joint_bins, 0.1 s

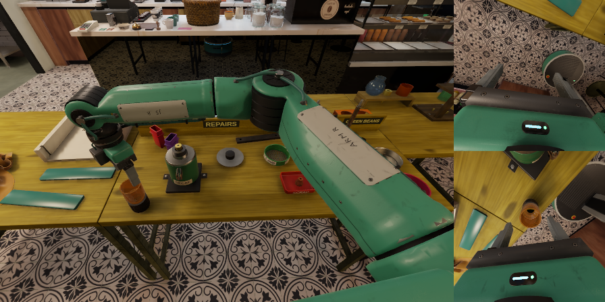R joints 96 -9 -93 75 -83 86 -47, 524 203 154, -1 1 -100, -76 -65 0, 76. L joints -53 84 79 112 96 -115 18, 379 571 274, 0 0 -100, 0 -100 0, 110. Torso joints 583. Base. Head -10 44. Camera 135 -10 577, 71 -13 -70, -17 -99 0

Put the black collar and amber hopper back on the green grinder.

126 127 126 127 127 127 122 176 128 128 128 128 128 128 128 255 128 128 128 128 128 128
